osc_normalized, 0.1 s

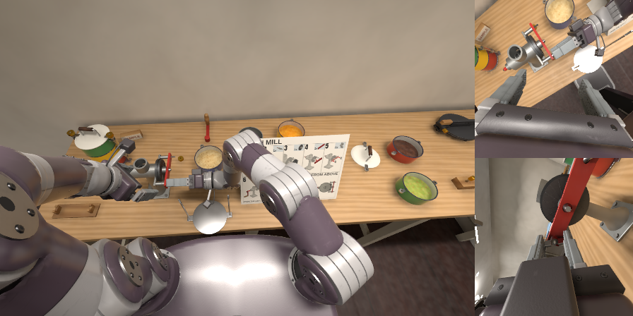R 388 225 171, 0 100 -1, 49 0 -87, 35. L 303 259 341, 42 -12 -90, -65 -73 -20, 94. Base. Head -3 56. Camera 16 -1 864, 56 -3 -83, -5 -100 0

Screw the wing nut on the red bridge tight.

[0.000, 0.000, 0.000, 0.000, 0.000, 0.000, 0.47, 0.000, 0.000, 0.000, 0.000, 0.000, 0.000, -1.00, 0.000, 0.000, 0.000, 0.000, 0.000]
